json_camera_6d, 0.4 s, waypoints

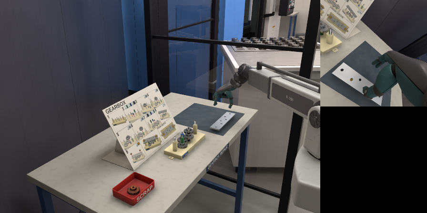R 347 -11 1660, 3 92 39, -84 -19 51, 70, tips 15 5 122, 24 90 123, 6 90 123, -8 31 78, -18 32 70. Base. Camera 778, -3 -92 -39
{"arm": {"position": [0.347, -0.011, 1.660], "rotation": [-0.544, 0.339, -0.767, -0.839, -0.191, 0.510], "gripper": 0.070, "thumb": [0.015, 0.005, 0.122], "index": [0.024, 0.090, 0.123], "middle": [0.006, 0.090, 0.123], "ring": [-0.008, 0.031, 0.078], "little": [-0.018, 0.032, 0.070]}, "base": [0.000, 0.000, 0.000]}

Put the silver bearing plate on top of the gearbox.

{"arm": {"position": [0.362, 0.045, 1.698], "rotation": [-0.551, 0.341, -0.762, -0.834, -0.193, 0.517], "gripper": 0.070, "thumb": [0.015, 0.006, 0.122], "index": [0.024, 0.090, 0.123], "middle": [0.006, 0.090, 0.123], "ring": [-0.009, 0.031, 0.077], "little": [-0.018, 0.033, 0.071]}, "base": [0.000, 0.000, 0.000]}
